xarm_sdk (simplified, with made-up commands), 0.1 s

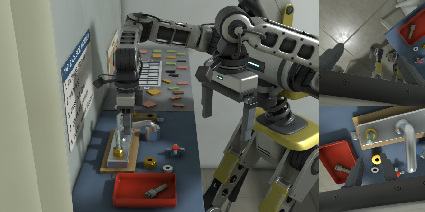R 499 -87 140, 0 1 -100, -58 -82 -1, 34. L 477 292 317, 0 0 -100, 0 -100 0, 110. Base. Camera 1023 858 728, -50 -75 -43, -83 56 0
right.set_servo_cartesian([498.7, -87.2, 139.6, -179.7, 0.1, -35.2])
right.set_gripper_position(266)
left.set_servo_cartesian([477.3, 292.4, 316.6, 180.0, 0.0, 0.0])
left.set_gripper_position(850)
base.move(0.0, 0.0, 0.0)

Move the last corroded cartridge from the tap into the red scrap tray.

right.set_servo_cartesian([522.4, -108.5, 120.5, -179.9, -0.1, -35.2])
left.set_servo_cartesian([477.4, 292.5, 316.6, 180.0, 0.0, 0.0])
base.move(-0.2, 0.0, 0.0)
